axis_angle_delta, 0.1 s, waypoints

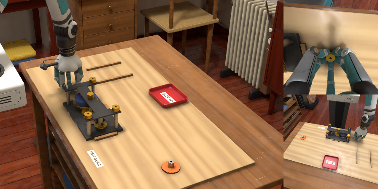R 419 292 787, -1 0 -100, 77 64 -1, 19, tips 0 -18 146, 17 -4 146, 9 14 146, -10 14 146, -17 -4 146. Base. Camera -70 -1248 1748, 39 75 -53, 89 -46 1

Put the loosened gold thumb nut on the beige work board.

position: 0.1 0.0 -0.1; rotation: 0.04 -0.25 0.97 0.6; gripper: 2.1; thumb: 0.0 -0.1 0.0; index: 0.1 0.0 0.0; middle: 0.0 0.1 0.0; ring: 0.0 0.1 0.0; little: -0.1 0.0 0.0
base: 0.0 0.0 0.0
